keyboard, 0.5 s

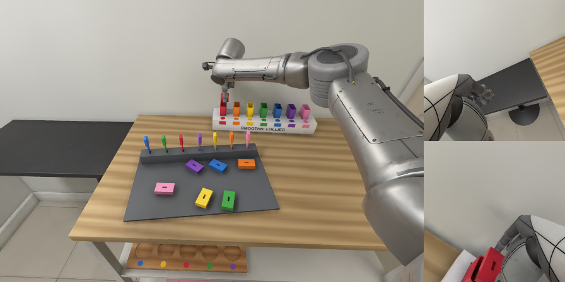R 55 401 798, 1 100 0, 7 -1 100, 34, tips 13 16 134, 15 83 135, 7 49 67, -11 47 60. L -493 221 284, 0 100 0, 31 0 -95, 104, tips 9 10 133, 25 -112 135, 7 -113 135, -11 -113 131. Base. Head -18 39. Camera 1348, 0 63 77, 100 0 0

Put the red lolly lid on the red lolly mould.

R> a4 f14 w4 k1 j1 x15 thumb -1 0 0
